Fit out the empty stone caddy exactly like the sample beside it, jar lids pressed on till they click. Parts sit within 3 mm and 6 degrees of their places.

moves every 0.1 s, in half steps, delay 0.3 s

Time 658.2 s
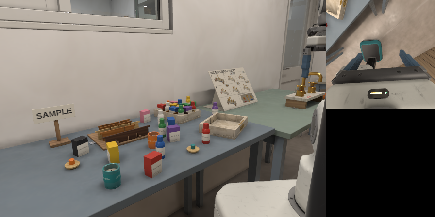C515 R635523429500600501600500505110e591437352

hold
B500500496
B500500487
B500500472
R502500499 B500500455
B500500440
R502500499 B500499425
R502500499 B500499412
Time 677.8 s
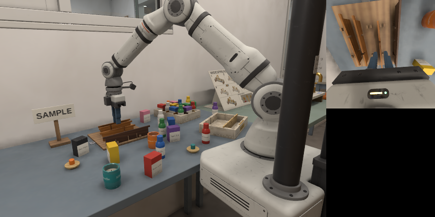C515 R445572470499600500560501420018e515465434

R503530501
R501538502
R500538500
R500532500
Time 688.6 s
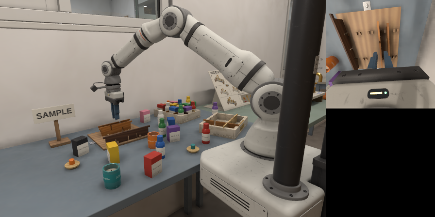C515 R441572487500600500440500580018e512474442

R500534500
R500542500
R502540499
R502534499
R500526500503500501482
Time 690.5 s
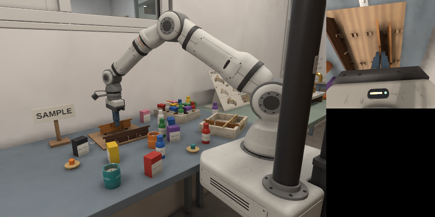C515 R441577487499600501440499580004e512474442

R591454504498526501500
R601472505498528501500
R604488505500528500500
R604496505500528500500
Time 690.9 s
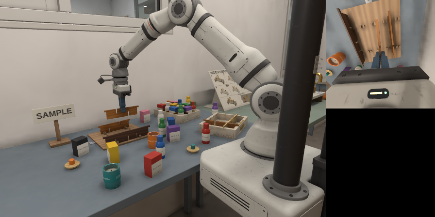C515 R454562487498600500453499588004e525460439

R604498505500528500500
R605498504498528501500
R605500504498528501500
R604500505500528500500
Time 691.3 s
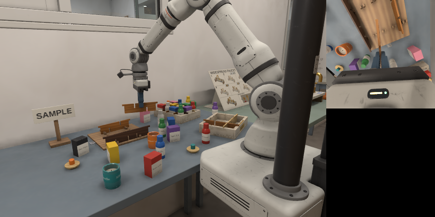C515 R474559488497600500470499595004e536452437

R604500505500528500500
R605498504500528500500
R605498504500528500500
R604500505500528500500
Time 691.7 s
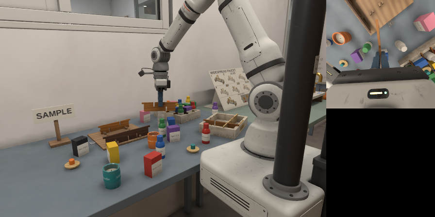C515 R497559489496600500491499600004e549445434

R604500505500528500500
R605498507500528500500
R606498506500528500500
R605500504500528500500
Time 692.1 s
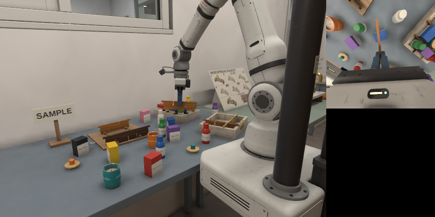C515 R523559490495600501515500599004e563440429

R604500505500528500500
R605500507502528499500
R605506507502526499500
R602514506500524500500
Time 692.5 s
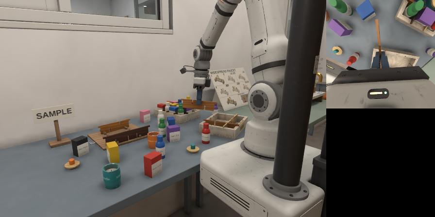C515 R543559491494600502534500594004e570438426

R585528505500518500500
R563542504502510499500
R535544504502504499500
R511536503
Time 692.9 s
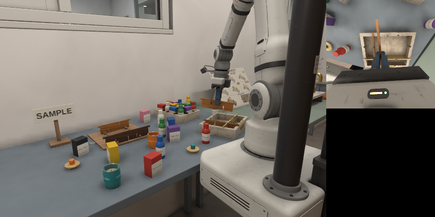C515 R568562492493600504553500585004e578438426

R500520500
hold
hold
hold
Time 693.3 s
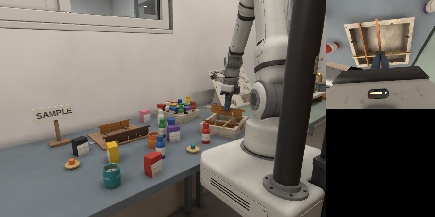C515 R574570493494600505556500583004e579440432

hold
R499502503
R499504503
R497506502
R496508500
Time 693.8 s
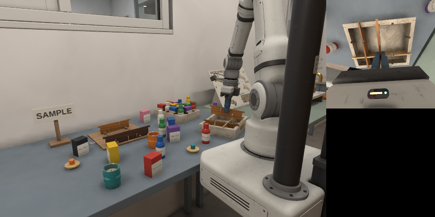C515 R574570493494600505556499583004e579440432

R495510503
R495510503
R497510502
R502510499
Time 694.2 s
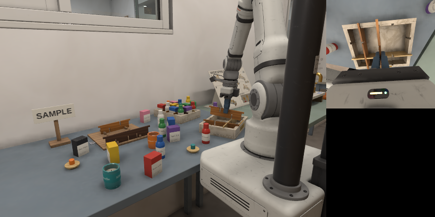C515 R573572493494600505556499583004e579440434

R505510497
R505508497
R503508498498500497500
R502510499497500495500
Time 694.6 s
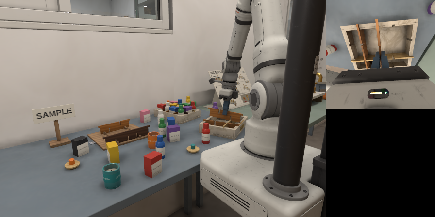C515 R573574493494600505556499583004e578441436

R500512500496500493500
R500512500496500493500
R498512501497500495500
R498510501498500497500
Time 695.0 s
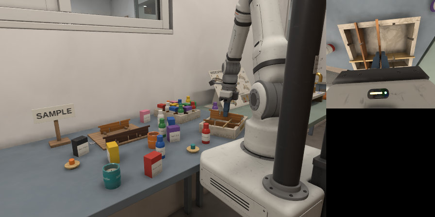C515 R573576493496600503556499583004e578442439

R498510501
R500510500
R500512500
R500510500
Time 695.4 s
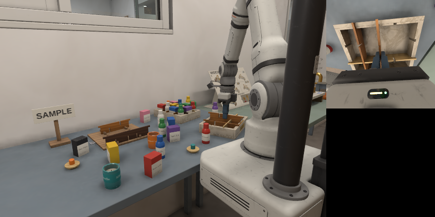C515 R573579494500600501556499583004e577443442

R500510500
R500510500
R500512500
R500512500
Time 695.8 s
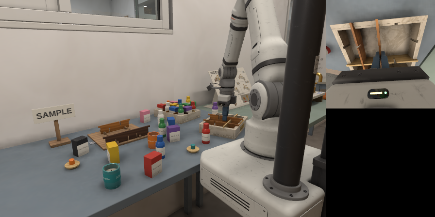C515 R573581494500600501556499583004e576444444

R500508500499500498511
hold
hold
hold
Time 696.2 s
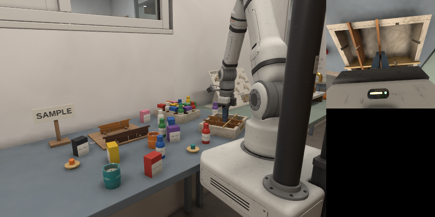C515 R573584494500600501556499583004e576445446

hold
hold
hold
hold
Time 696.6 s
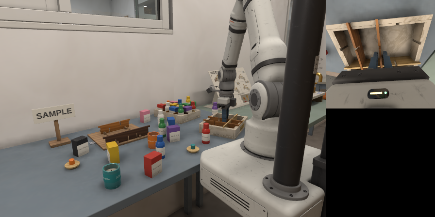C515 R573584494500600501556499583015e576446446

R500478500
R497452499500502500503
R478428499501508502500
R452420498501518502500
R423438500500530500500
R404464500497540499500
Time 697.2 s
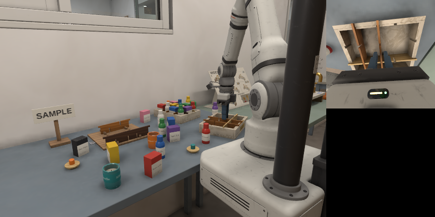C515 R571575493500600501558499581018e576442438

R393484501498546501500
R388496500500546500500
R387502498500546500500
R387502498499546503500
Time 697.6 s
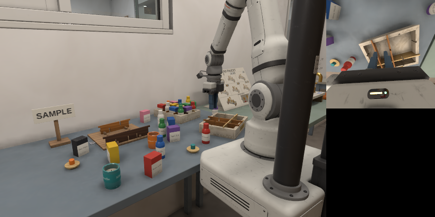C515 R552565494500600501578499562018e570440431

R388502500499546503500
R388502500501546502500
R387504498501546502500
R387502498498546501500
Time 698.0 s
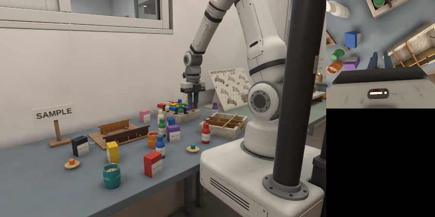C515 R530565493500600501593500536018e563442434

R388502500498546501500
R388502500501546502500
R388502500501546502500
R388502500499546503500
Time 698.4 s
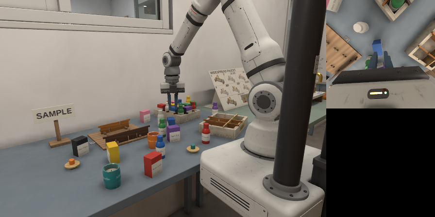C515 R503565493500600500600500498018e548447438

R388502500499546503500
R390502499501546502500
R389500497500546500500
R390500499500546500500
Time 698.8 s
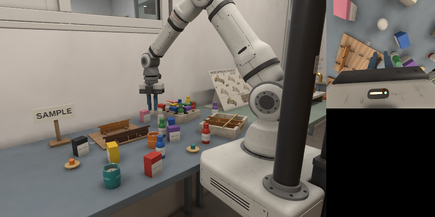C515 R478565493500600500593500463018e535455441

R388502500501546502500
R392504500501542502500
R401512499501532502500
R418524500499520503500
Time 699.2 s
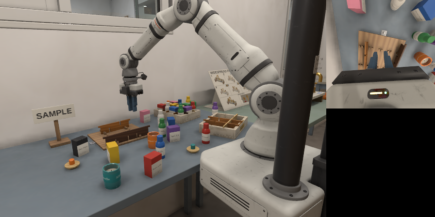C515 R457565493500600500578500437018e524463443

R453532500
R484532500
R498518501501500502500
R500506500
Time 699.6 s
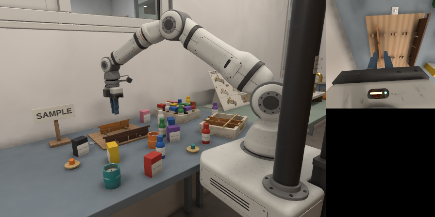C515 R437569493500600500563500422018e511477445

hold
R502500499
R502502499
R500516500
R500532500
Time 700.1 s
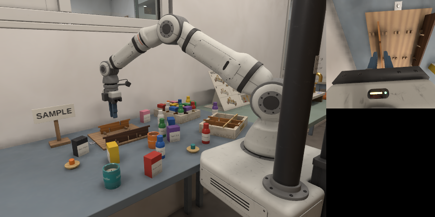C515 R436572493499600500562501422018e509480446

R500540500
R500540500
R500534500
R502526499500500500482
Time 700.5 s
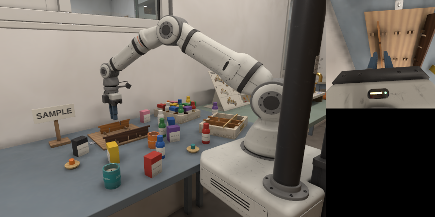C515 R437576493499600500563501422018e508481446

R500514500
R500506500
hold
hold
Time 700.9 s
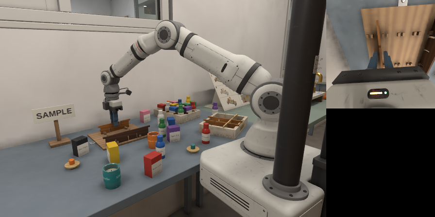C515 R437584493499600500563501422018e507485447

hold
hold
hold
R500478500
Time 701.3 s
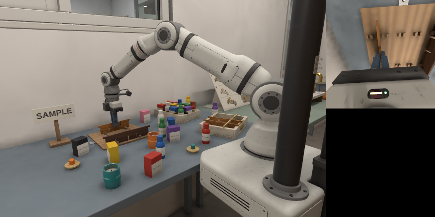C515 R437584493499600500563501422004e506485447

R503452501500498500500
R516424500500492500500
R533412501500486500500
R556418504502478499500
R573438505501470497500
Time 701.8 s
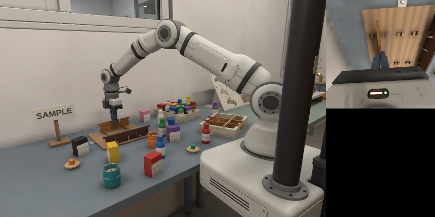C515 R437579493499600500563501422004e508482447

R583458506501464497500
R590474506501464497500
R594488504501464497500
R595496506501464497500
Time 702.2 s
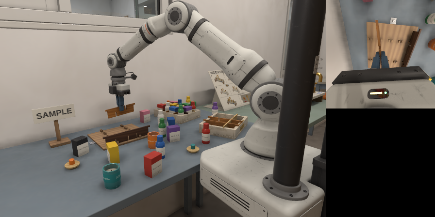C515 R450562494499600501577501436004e521465443

R593500507502464499500
R593500507502464499500
R595498506502466499500
R595498506501466497500
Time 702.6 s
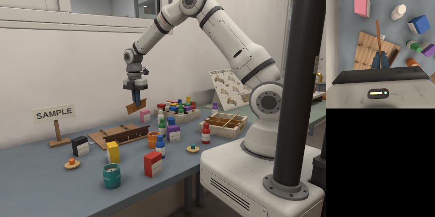C515 R468560495500600502590501457004e530458441

R593498507501464497500
R593500507500464500500
R594500504500464500500
R594498504502464499500
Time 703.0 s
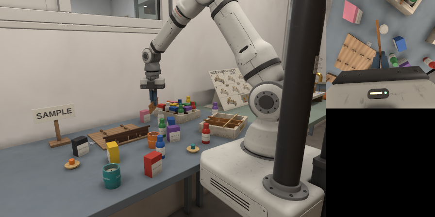C515 R491560496500600504599501486004e545449438

R593498507502464499500
R593500507502464499500
R593500507502464499500
R594498504502464499500
